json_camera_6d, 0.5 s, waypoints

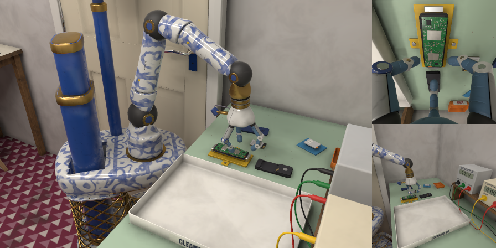R 185 73 1114, 10 88 47, 85 -32 42, 62, tips 0 -39 141, 34 20 142, -33 19 141. Base. Camera 698, -1 -85 -52
{"arm": {"position": [0.185, 0.073, 1.114], "rotation": [-0.518, -0.356, 0.778, 0.849, -0.322, 0.418], "gripper": 0.062, "thumb": [0.000, -0.039, 0.141], "index": [0.034, 0.020, 0.142], "middle": [-0.033, 0.019, 0.141]}, "base": [0.000, 0.000, 0.000]}

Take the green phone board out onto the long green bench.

{"arm": {"position": [0.185, 0.086, 1.121], "rotation": [-0.506, -0.361, 0.784, 0.857, -0.313, 0.409], "gripper": 0.051, "thumb": [0.000, -0.033, 0.135], "index": [0.029, 0.016, 0.134], "middle": [-0.029, 0.016, 0.135]}, "base": [0.000, 0.000, 0.000]}
